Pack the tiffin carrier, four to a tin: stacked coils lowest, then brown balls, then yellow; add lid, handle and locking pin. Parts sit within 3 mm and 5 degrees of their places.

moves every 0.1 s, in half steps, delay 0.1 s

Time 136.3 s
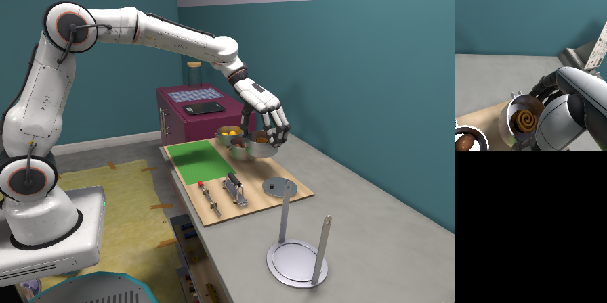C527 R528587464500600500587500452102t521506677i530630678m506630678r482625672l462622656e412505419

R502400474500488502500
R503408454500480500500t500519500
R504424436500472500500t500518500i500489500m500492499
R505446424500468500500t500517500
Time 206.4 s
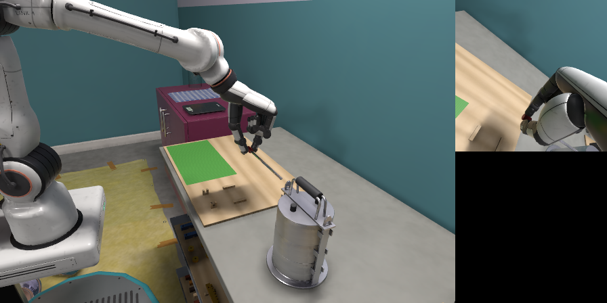C527 R515580423502600496593499537000t521550676i523579678m509564589r486561580l469559572e385496398

R500500472502498502500
R501500484
R500500494500498500500
hold
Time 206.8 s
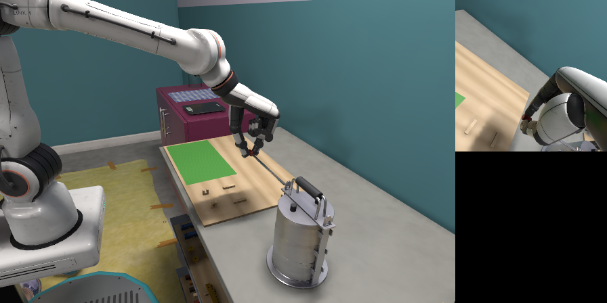C527 R516580419502600498592499538000t521550676i523579678m509564589r486561580l469559572e385496397

hold
R500502494
R503502488500502500500
R505502486
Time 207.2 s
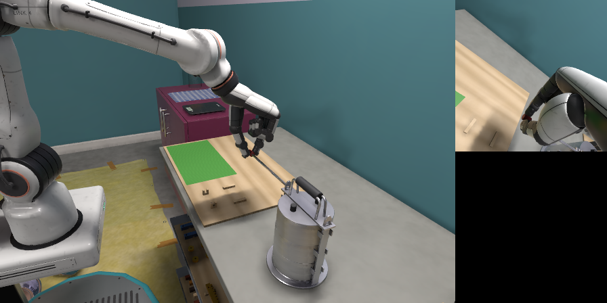C527 R516580418502600497592499539000t521550676i523579678m509564589r486561580l469559572e385496397

R505502486
R505502488
R503500490
R500500494
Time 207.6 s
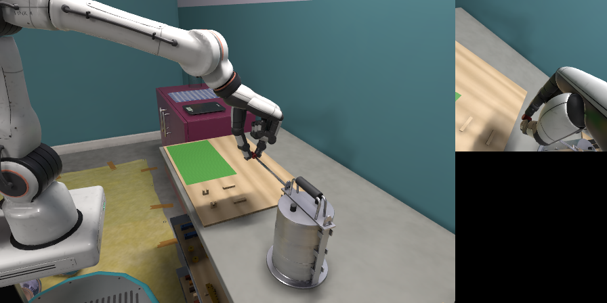C527 R517580415502600497592499538000t521550676i523579678m509564589r486561580l469559572e386496397

hold
hold
R505502486
R510502473
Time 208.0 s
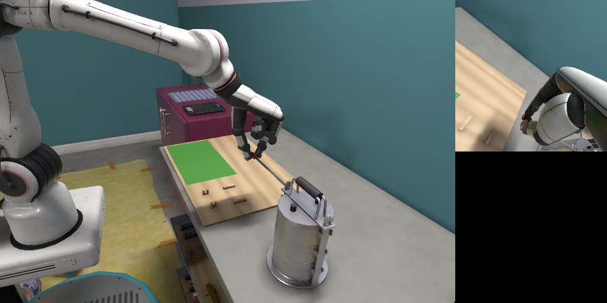C527 R517580414502600497592499538000t521550676i523579678m509564589r486561580l469559572e386496397

R514502465
R516500461
R517500459
R515502459
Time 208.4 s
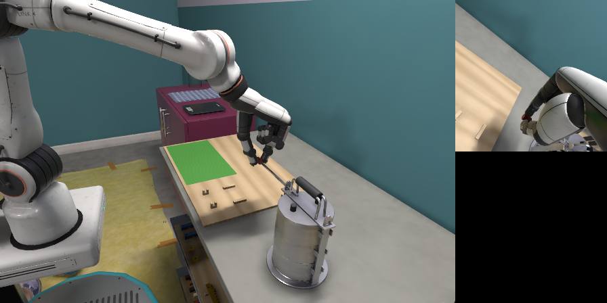C527 R521580406502600497592499538000t521550676i523579678m509564589r486561580l469559572e389496396

R515502459
R517502459
R516500461
R514500461
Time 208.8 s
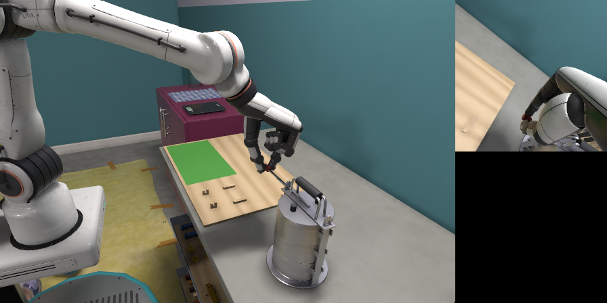C527 R525580398502600498592499538000t521550676i523579678m509564589r486561580l469559572e394497395

R514500465
R512502473
R505502486
hold
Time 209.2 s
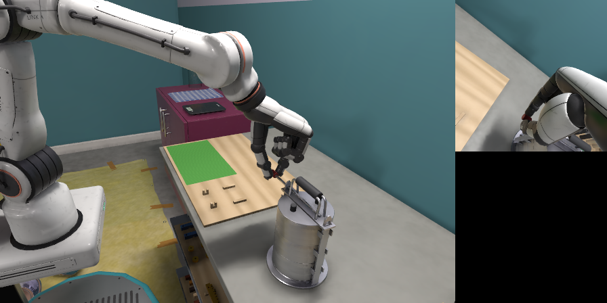C527 R528580391502600498592499538000t521550676i523579678m509564589r486561580l469559572e398498393

hold
hold
R502500492498500500500
R505500484498498500500
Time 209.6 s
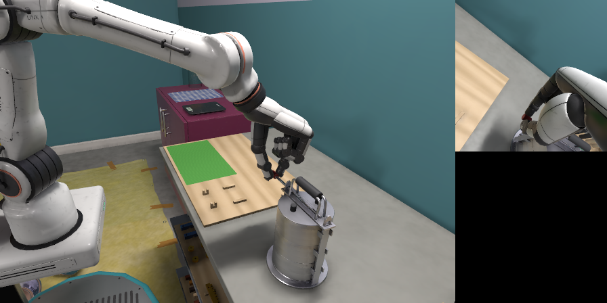C527 R528580391502600497592499538000t521550676i523579678m509564589r486561580l469559572e398498393

R505502482
R505502486
R505502488
R503500490
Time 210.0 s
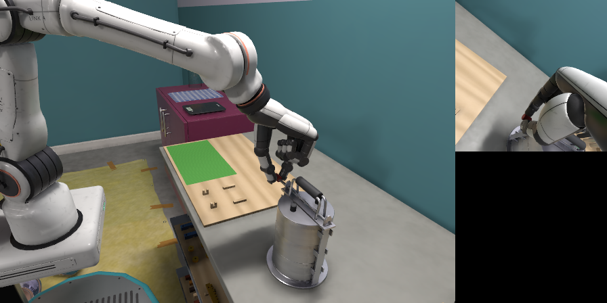C527 R529580387502600497592500539000t521550676i523579678m509564589r486561580l469559572e400498392

R500500494
hold
hold
R502500492
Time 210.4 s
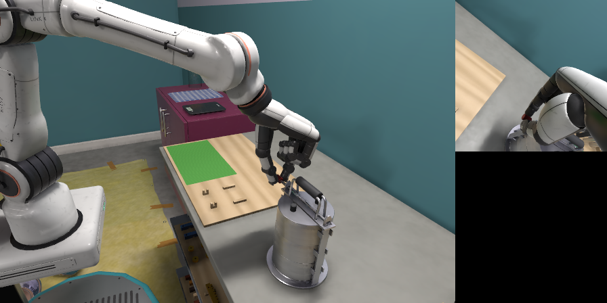C527 R530580386502600497592500539000t521550676i523579678m509564589r486561580l469559572e400498392

R505500486
R505500482
R505502486
R502502492
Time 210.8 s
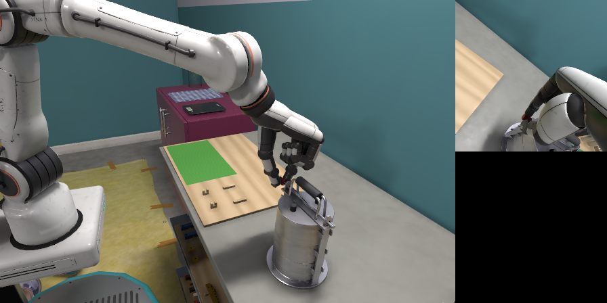C527 R531580383502600497592499539000t521550676i523579678m509564589r486561580l469559572e402499391

hold
hold
hold
Rt501508498i501493498
Rt499500500i500499500
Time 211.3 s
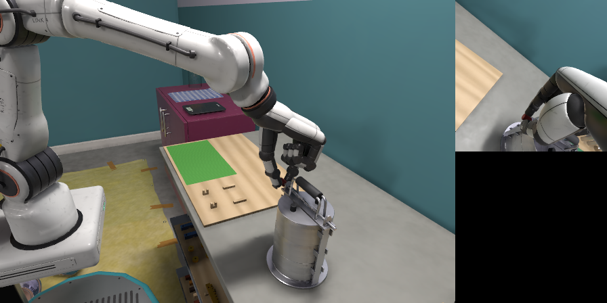C527 R531580382502600497592500539001t521550676i523580678m509564589r486561580l469559572e402499391

Rt500499500i500501500
Rt500498500i500501500
Ri500502500
Rt500498500i499503500
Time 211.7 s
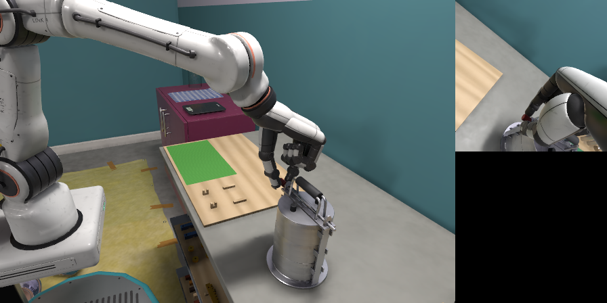C527 R531580382502600497592500539004t521548677i523581678m509564589r486561580l469559572e402499391

Rt501494500i499508500m500497504r500499502l501498504
Rt500495500m500499505r500497509l500498504
Rt500497500i499506500m500499510r500499507l501497505
Rm500500507r500499503l501499506
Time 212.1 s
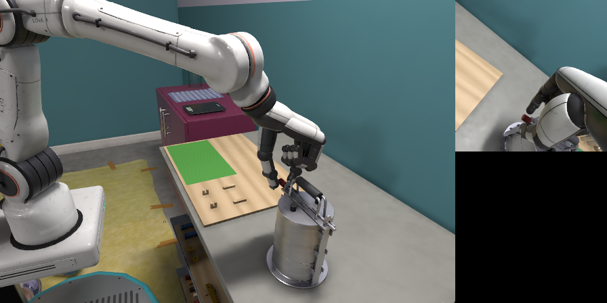C527 R531580382502600497592500539012t521543677i522588678m509563594r486558585l469557576e402499391

R498492502r500500503
R498478504m499500503l500500504
R496466508t500495500i500505500m499500503r500500503
R493460510t500490500i500510500m500500503r500500503l500500503
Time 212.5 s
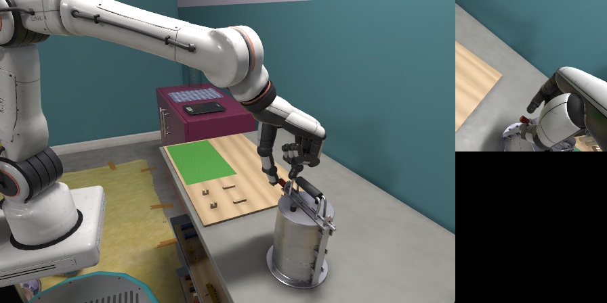C527 R531576383502600497592499539013t521542677i522591678m509562601r486558589l469556582e402499391

R491452519t500485500i500515500m500500503r500500503l501500502
R486442533t500488500m500500503
R479440543r500499502
R479440547m500500501
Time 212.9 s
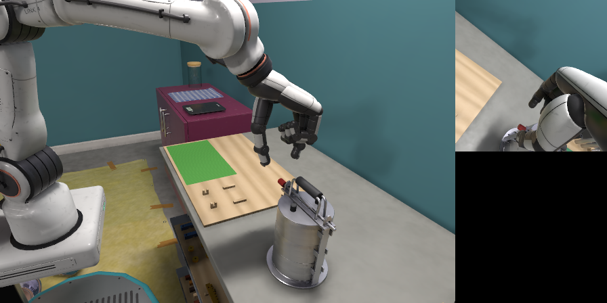C527 R529565388502600497592499539036t521527677i522606678m509562605r486558593l470556584e398498392

R481448541
R486464529
R491480517
hold
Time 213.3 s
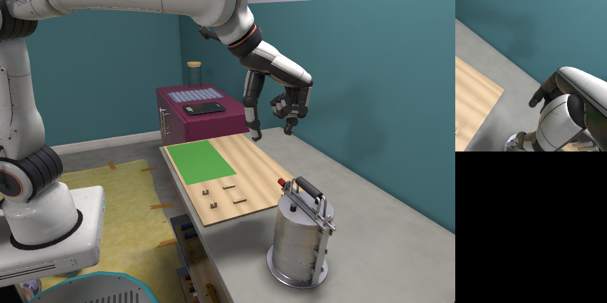C527 R525555396502600496592499539038t521526677i522607678m509562605r486557594l470556584e393497395

hold
hold
hold
hold
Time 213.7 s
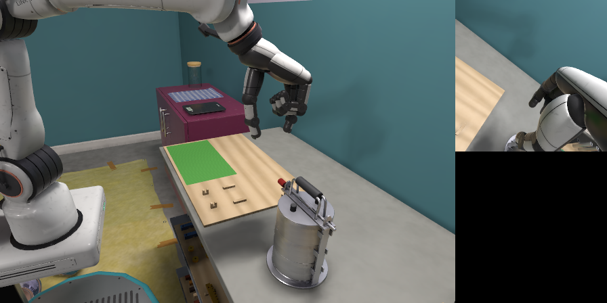C527 R525555396502600497592500539038t521526677i522607678m509562605r486557594l470556584e393497395

hold
hold
hold
hold
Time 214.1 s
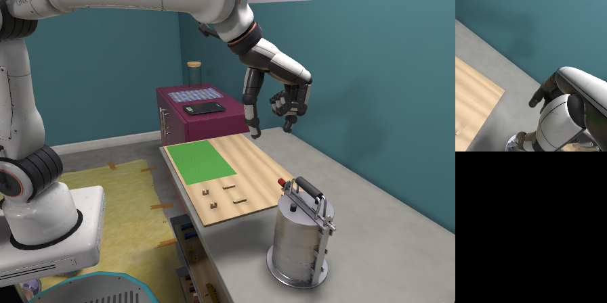C527 R525555396502600497592500539038t521526677i522607678m509562605r486557594l470556584e393497395

hold
hold
hold
hold
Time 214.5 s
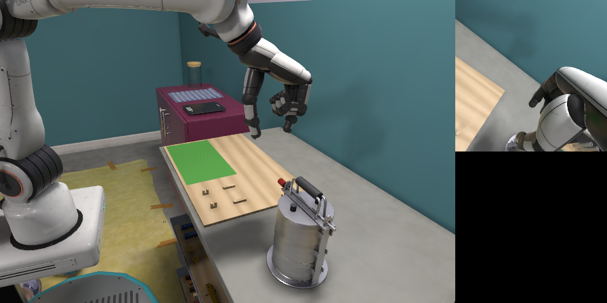C527 R525555396502600497592500539038t521526677i522607678m509562605r486557594l470556584e393497395

done
